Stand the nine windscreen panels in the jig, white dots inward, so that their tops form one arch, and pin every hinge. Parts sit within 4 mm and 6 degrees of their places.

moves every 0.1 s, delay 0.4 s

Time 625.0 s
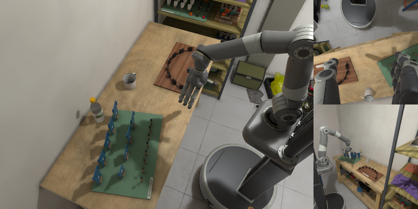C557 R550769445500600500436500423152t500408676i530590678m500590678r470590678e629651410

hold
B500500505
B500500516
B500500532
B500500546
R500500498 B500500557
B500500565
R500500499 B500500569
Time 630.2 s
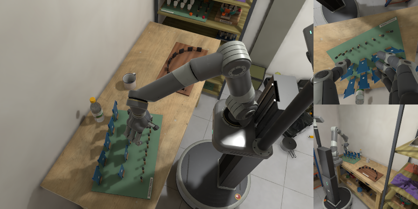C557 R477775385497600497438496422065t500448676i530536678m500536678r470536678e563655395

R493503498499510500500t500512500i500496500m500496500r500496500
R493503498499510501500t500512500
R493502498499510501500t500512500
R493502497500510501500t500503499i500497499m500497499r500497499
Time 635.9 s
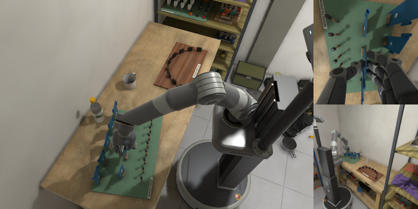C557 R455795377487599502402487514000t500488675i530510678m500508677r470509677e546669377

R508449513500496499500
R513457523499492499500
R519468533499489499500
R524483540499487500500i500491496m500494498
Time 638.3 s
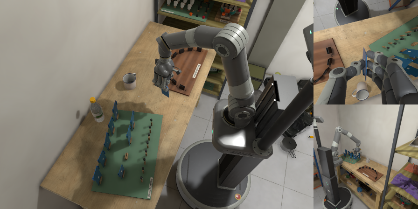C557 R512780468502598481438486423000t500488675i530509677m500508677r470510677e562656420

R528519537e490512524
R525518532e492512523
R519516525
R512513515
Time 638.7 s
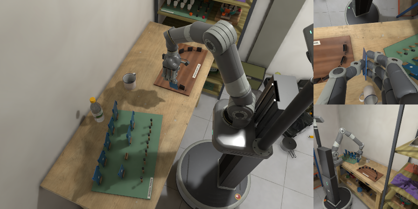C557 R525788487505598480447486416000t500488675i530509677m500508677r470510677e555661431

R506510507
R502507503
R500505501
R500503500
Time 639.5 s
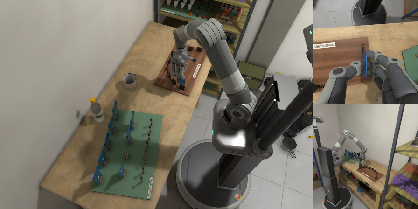C557 R536799502505598481447486416000t500488675i530509677m500508677r470510677e551667442

hold
R501503498500499500500
R502506497
R503509497
R503511498
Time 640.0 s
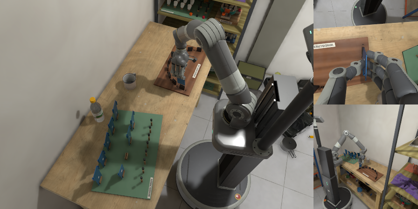C557 R536799501505598481447486416000t500488675i530509677m500508677r470510677e551667442

R503513498
R502514498
R501512499
R500508500
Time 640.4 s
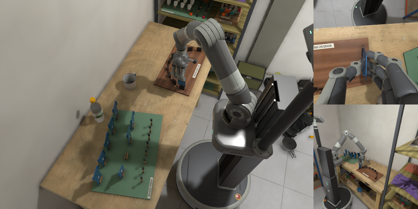C557 R537803500505598481448486416000t500488675i530509677m500508677r470510677e551668443

R500505500501500502500
R501503500503500504500
R506504497505500508500
R508507494507500510500e527485502
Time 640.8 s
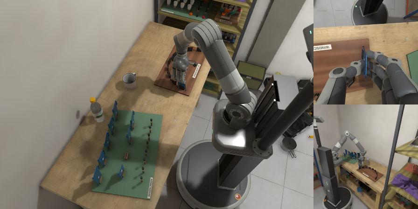C557 R538808500505598481448486416000t500488675i530509677m500508677r470510677e549670445

R506505496505500507500
Rt500514494r500490496
R499502500
hold
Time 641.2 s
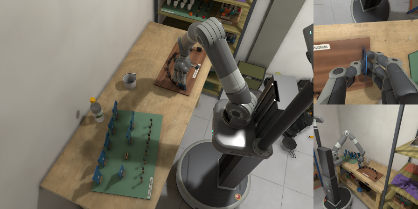C557 R540810499495599487449487415000t500488675i530509677m500508677r470510678e556666445

Rt500510495i500493497m500496498r500493497
R499501500t500504498i500498499m500499499r500498499
R499500500t500499500i500501500m500501500r500501500
R500499500t500498500i500502500m500502500r500502500
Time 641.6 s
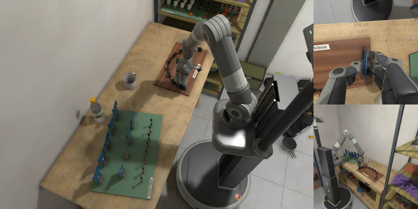C557 R540810498493599489450487415000t500488675i530509677m500508677r470510678e558665445

R500497500t500497500i500503500m500503500r500503500
R500492500t500496500i500504500m500504500r500504500
R500485500t500487500i500512500m500513500r500512500
R500470500t500489501m500512501
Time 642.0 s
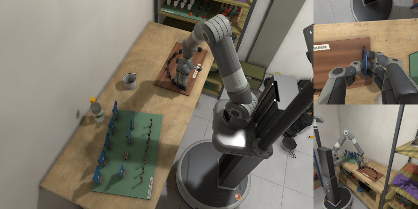C557 R540810498493599489450487415000t500487675i530511677m500510677r470511678e558665445

R499456499
R497449497i500504501
R494448494499502500500
R488451489499504499500m500501500
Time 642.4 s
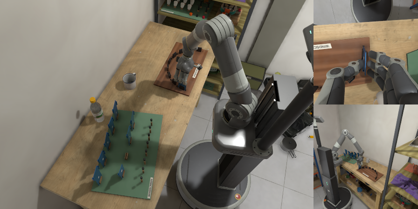C557 R540802498493599489450487415018t500478675i530520677m500519677r470520678e562661441

R481455482500506499500
R473465474500508500500
R466476468499510500500
R463487465499511499500
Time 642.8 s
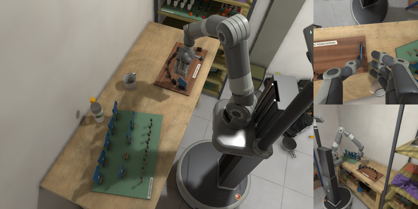C557 R537780496492599489447487416026t500474676i530524678m500523678r470524678e573653429

R461496464499512500500
R461502464499512500500
R461505463500512500500
R461506464500512501500
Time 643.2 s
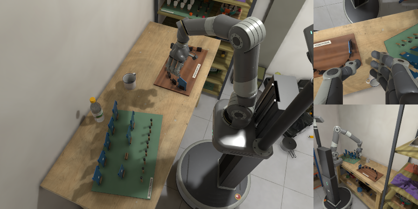C557 R523768483492599491435488425026t500474676i530524678m500524678r470524678e580650420

R462506463499512501500
R462506464499512500500
R461506464500512500500
R461506463500512501500e482505488
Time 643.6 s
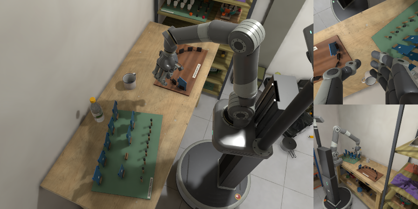C557 R506770466490599492422488438026t500474676i530524678m500524678r470524678e577650417

R462506463500512501500e480506486
R462505464500511501500
R462506465500512501500
R462506464500512501500
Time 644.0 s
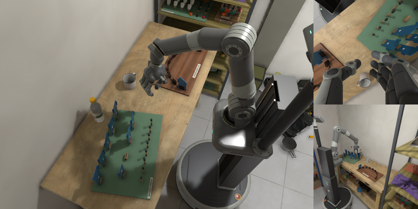C557 R488773450489599494412488454026t500474676i530524678m500524678r470524678e569652413

R462506463500512501500
R461506463500512501500
R461506464500511501500
R462507464500511501500
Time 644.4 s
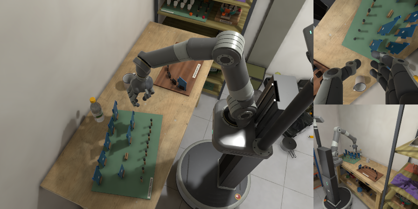C557 R471775434488599497405488471026t500474676i530524678m500524678r470524678e559656406

R462507464499512500500
R462508464499512501500
R462510465500511501500e474524476
R464514466500510501500e474528476
